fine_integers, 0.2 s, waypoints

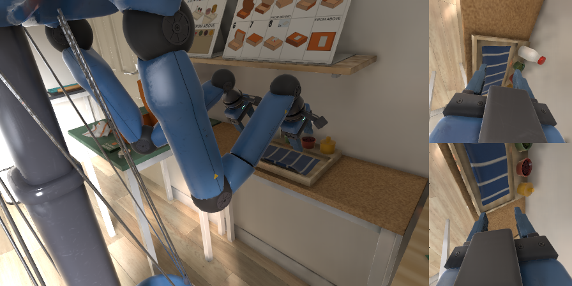R 523 -250 152, 53 1 -85, 85 1 53, 60. L 520 -35 151, 53 1 -85, 85 1 53, 60. Base. Camera -181 -608 526, 61 66 -44, 71 -70 -8
52326,-25017,15178,18939,19195,5525,6040,51953,-3462,15067,18951,19182,5498,6034,0,0,0

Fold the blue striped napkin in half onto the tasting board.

52323,-25042,15192,18936,19194,5527,6040,52111,-3450,15037,18947,19181,5499,6034,14,-3,0
